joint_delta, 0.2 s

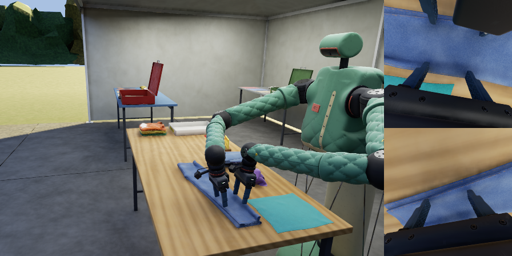R joints 72 9 -85 78 -99 92 68, 772 162 40, -18 0 -98, 1 -100 0, 80. L joints 75 47 -95 118 62 -78 75, 680 159 40, 18 0 -98, 1 -100 0, 78. Torso joints 680. Base. Camera 1225 1171 644, -29 -92 -25, -96 29 3

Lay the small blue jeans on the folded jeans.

R497498499496501499498500 L496499499498493504501500 B500500500
